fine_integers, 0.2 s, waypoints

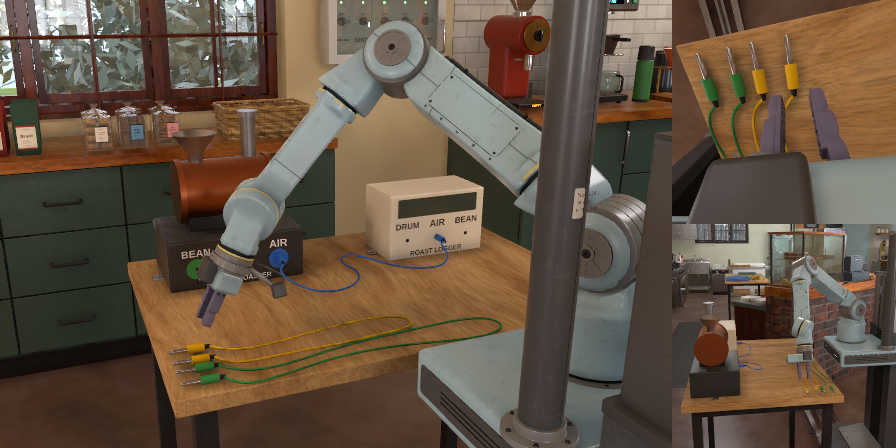R 413 474 862, -1 44 -90, 100 3 0, 23. Camera -625 671 1344, 88 -36 -30, -38 -93 0
41292,47351,86167,-19307,-19953,-4560,2257

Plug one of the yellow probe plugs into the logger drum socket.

41097,47590,85706,-19350,-19898,-4569,2258
